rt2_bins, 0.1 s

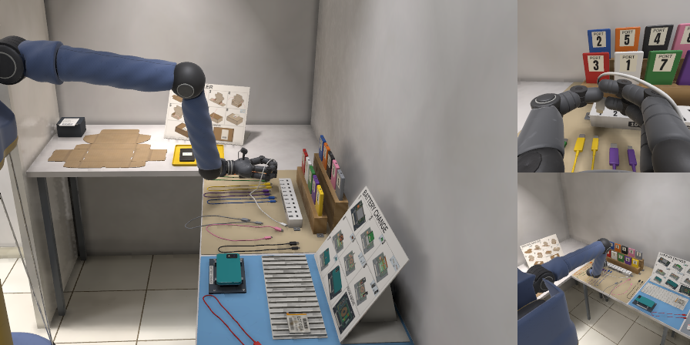R 388 -1124 107, 20 -98 -5, -98 -19 -10, 0, tips 0 -12 159, 15 2 160, -15 13 161. Base. Camera -1654 -1014 1012, 91 -2 -42, -1 -100 3

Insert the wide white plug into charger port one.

0 131 119 126 125 141 128 255 128 128 128 128 128 128 128 128 128 128 128 128
